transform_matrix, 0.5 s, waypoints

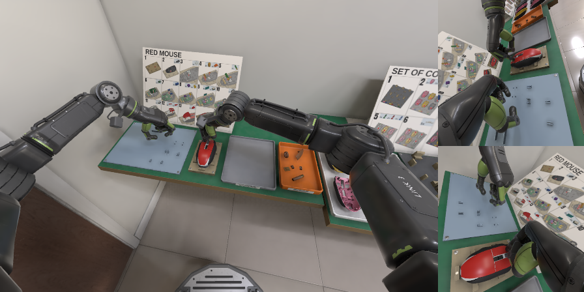R 557 51 54, -6 11 -99, 78 63 2, 0, tips 21 44 81, 17 47 124, 6 44 74, -10 40 66, -22 39 60. L 559 214 60, 1 0 -100, -33 94 0, 13, tips 17 -27 106, 17 -67 108, 7 -44 74, -10 -40 66, -22 -39 59. Base. Head 0 48. Camera 101 1 522, 67 0 -74, 0 -100 0
right matrix: -0.627 0.777 -0.060 0.557 0.770 0.629 0.108 0.051 0.122 0.022 -0.992 0.054; gripper: 0.000; thumb: 0.021 0.044 0.081; index: 0.017 0.047 0.124; middle: 0.006 0.044 0.074; ring: -0.010 0.040 0.066; little: -0.022 0.039 0.060
left matrix: -0.944 -0.331 0.006 0.559 -0.331 0.944 -0.002 0.214 -0.005 -0.004 -1.000 0.060; gripper: 0.013; thumb: 0.017 -0.027 0.106; index: 0.017 -0.067 0.108; middle: 0.007 -0.044 0.074; ring: -0.010 -0.040 0.066; little: -0.022 -0.039 0.059
base: 0.000 0.000 0.000
head: -0.002 0.836

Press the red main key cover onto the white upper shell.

right matrix: -0.626 0.776 -0.078 0.554 0.770 0.631 0.092 0.050 0.120 -0.002 -0.993 0.047; index: 0.017 0.049 0.125
left matrix: -0.944 -0.330 0.005 0.560 -0.330 0.944 -0.002 0.214 -0.004 -0.004 -1.000 0.060; thumb: 0.017 -0.027 0.107; index: 0.018 -0.067 0.108; middle: 0.006 -0.044 0.074; ring: -0.010 -0.040 0.065; little: -0.021 -0.039 0.060
head: -0.005 0.834
